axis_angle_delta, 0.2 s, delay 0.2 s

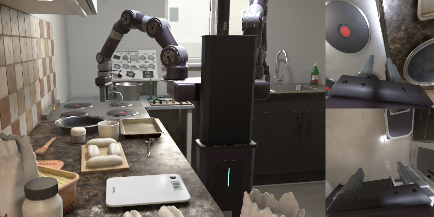R 253 -328 172, 1 -1 -100, -1 100 -1, 94. L 349 524 112, 1 1 -100, -93 38 0, 35. Base. Camera -1405 473 407, 97 -15 -20, -15 -99 0

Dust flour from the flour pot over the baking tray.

right position: 0.2 0.1 0.0
left position: 0.2 0.1 -0.1; rotation: -0.37 0.93 -0.04 0.1
base: -2.0 -0.9 2.2
